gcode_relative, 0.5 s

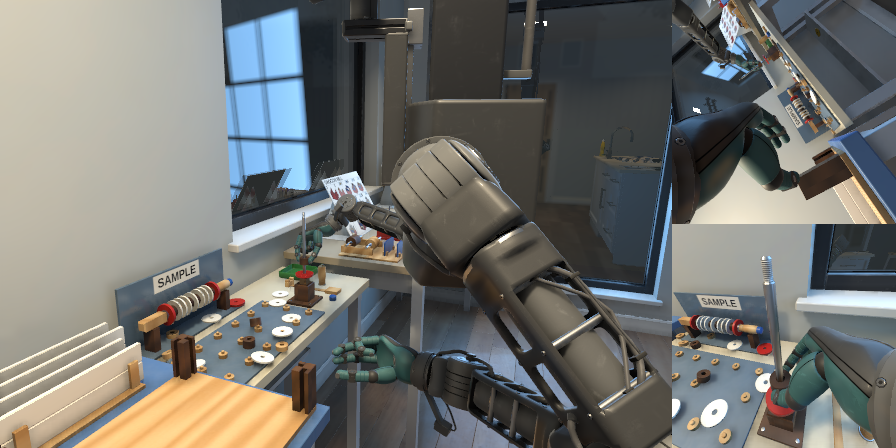R 390 -572 137, 15 56 -82, 96 -27 0, 16, tips 15 25 124, 15 66 125, 7 45 62, -11 43 55. L 188 42 129, 97 23 -2, -23 97 -1, 45, tips 15 -17 124, 24 -77 126, 7 -77 125, -10 -40 66. Base. Camera 90 781 557, 14 -97 -22, -99 -15 0

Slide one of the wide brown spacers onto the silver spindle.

T1 G91 G1 X-0.3 Y0.0 Z-24.9 A0.0 B0.0 C0.0 S0.2
T2 G91 G1 X0.0 Y0.0 Z0.0 A0.0 B0.0 C0.0 S45.2
